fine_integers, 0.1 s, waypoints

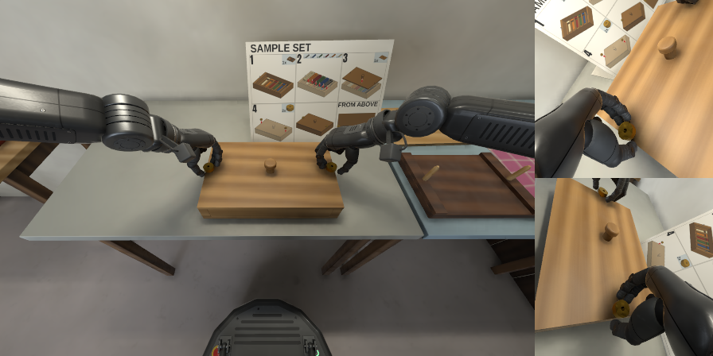R 496 -172 76, -1 0 -100, 54 84 0, 32, tips 15 23 124, 24 70 125, 6 71 126, -10 40 66, -22 39 59. L 496 155 76, -1 0 -100, -84 55 1, 32, tips 14 -24 124, 24 -70 125, 7 -71 126, -10 -41 63, -22 -40 57. Base. Head 0 43. Camera 158 -1 472, 60 0 -80, 0 -100 0
49607,-17226,7610,-8856,-30079,36,3237,1487,2297,12430,2421,7013,12521,629,7054,12551,-1016,4014,6595,-2157,3938,5934,49596,15481,7562,14876,-27557,-104,3193,1424,-2356,12406,2378,-7042,12534,654,-7057,12559,-1017,-4073,6283,-2179,-4016,5695,0,0,0,-11,7520

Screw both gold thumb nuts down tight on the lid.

49644,-17047,7542,-3695,-31146,56,3239,1509,2303,12433,2418,7003,12518,631,7073,12557,-1018,4015,6608,-2141,3966,5906,49795,15585,7676,19300,-24697,-63,3199,1517,-2370,12419,2387,-6901,12507,651,-7053,12558,-1018,-4079,6459,-2096,-3980,5853,-26,-56,-2,-39,7518
